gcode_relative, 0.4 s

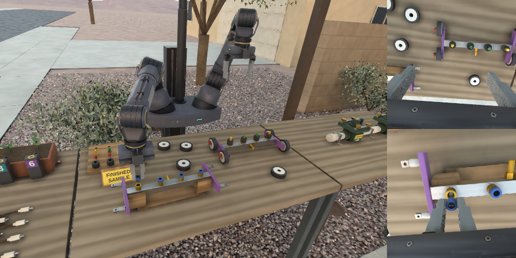R 652 -362 134, 0 0 -100, -1 100 0, 17. L 430 113 408, 0 0 -100, 0 100 0, 110. Base. Camera 1260 -419 641, -82 34 -47, 35 93 6

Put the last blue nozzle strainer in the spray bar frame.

T1 G91 G1 X0.6 Y-1.1 Z-4.1 A0.0 B0.0 C0.0 S10.7
